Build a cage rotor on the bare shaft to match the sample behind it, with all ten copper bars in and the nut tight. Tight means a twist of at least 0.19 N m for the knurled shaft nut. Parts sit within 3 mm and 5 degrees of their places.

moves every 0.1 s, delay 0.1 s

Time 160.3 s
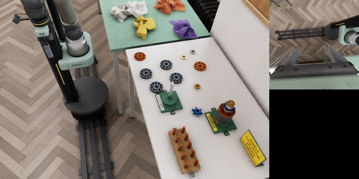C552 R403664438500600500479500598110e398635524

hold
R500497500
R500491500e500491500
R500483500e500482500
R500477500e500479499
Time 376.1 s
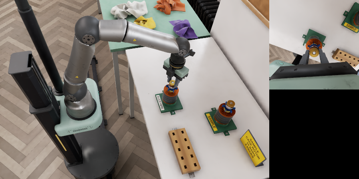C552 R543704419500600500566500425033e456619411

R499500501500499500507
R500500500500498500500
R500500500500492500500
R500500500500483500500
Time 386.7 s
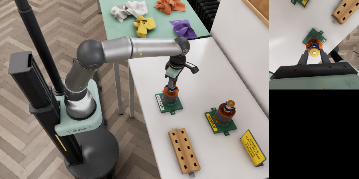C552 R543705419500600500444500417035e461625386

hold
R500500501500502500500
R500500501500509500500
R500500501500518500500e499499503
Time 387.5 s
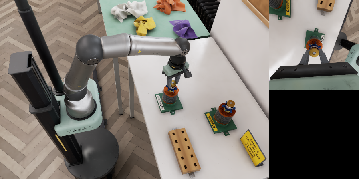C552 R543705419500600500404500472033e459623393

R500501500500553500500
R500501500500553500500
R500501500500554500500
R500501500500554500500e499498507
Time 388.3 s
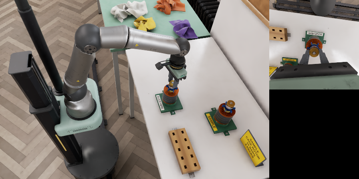C552 R543705419500600500479500598033e458620402

R500500500500554500500
R499500500500553500500
R499500500500553500500
R499501500500554500500
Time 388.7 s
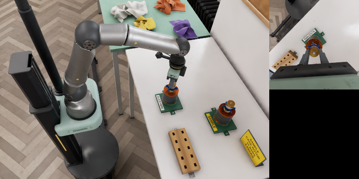C552 R543705419500600500557500582033e457620406

R499501500500554500500e499500503
R499500500500554500500
R499500500500553500500
R499500500500553500500
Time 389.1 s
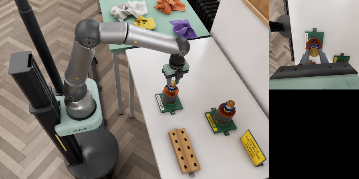C552 R543705419500600500599500515033e457620408

R499500500500551500500
R499500500500547500500
R499500500500540500500
R499500500500533500500
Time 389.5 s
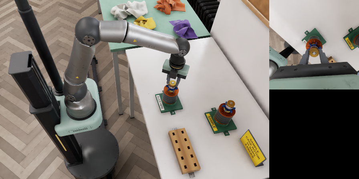C552 R543705419500600500585500447033e456619410

R499500501500524500500
R499500501500516500500
R499500501500510500500
R499500501500505500500
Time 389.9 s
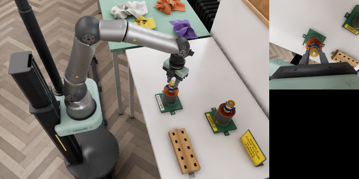C552 R543705419500600500568500427032e456619411

hold
hold
R499500501500507500500
R499500501500514500500
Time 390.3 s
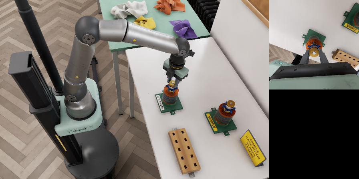C552 R543705419500600500564500423032e456619411

R499500501500516500500
R499500500500516501500
R499500501500510501500
hold
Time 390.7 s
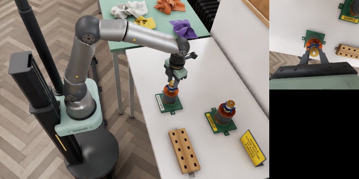C552 R543705419500600500549500413033e456619412

hold
R500500501501501500511
hold
R500500501500500500500
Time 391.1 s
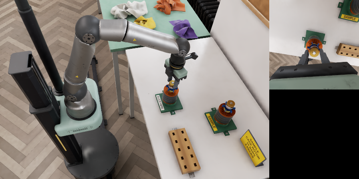C552 R543705419500600500547500412044e457619412

R500500500
R500500500500500500506
R500496500
R500491500500500500507
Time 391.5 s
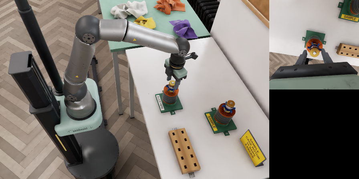C552 R543704419500600500547500412050e456619412

R500480500
R500471500500500500508
R500466500
R500466500500500500507
